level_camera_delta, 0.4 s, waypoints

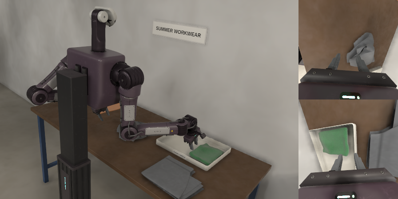R 338 814 1364, 29 91 30, -62 42 -67, 36. L -251 788 1627, 30 90 31, 62 -43 65, 50. Base. Camera 1757, 3 36 93, 100 -8 0

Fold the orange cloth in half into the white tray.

R481482487497500504504 L503500500 B500500500
